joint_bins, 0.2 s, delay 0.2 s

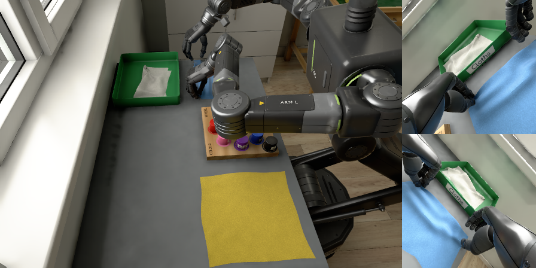R joints 56 82 -45 117 75 -58 16, 477 -354 47, -3 -1 -100, 94 33 -3, 29, tips 15 25 125, 21 69 126, 4 69 125, -12 70 122, -28 71 109. L joints 92 -5 -90 91 44 -92 90, 474 -157 16, -2 0 -100, -100 9 2, 0, tips 15 -40 125, 20 -52 126, 4 -51 127, -12 -48 122, -27 -49 110. Torso joints 152. Base. Camera 476 671 687, -1 -67 -74, -100 1 0

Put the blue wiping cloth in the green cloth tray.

125 129 127 130 118 132 142 81 128 127 128 128 129 128 128 129 128 128 129 128 128 129 128 129 128 129 129 129 127 128 1 128 128 128 127 129 127 128 128 128 128 128 128 128 128 128 128 128 128 128
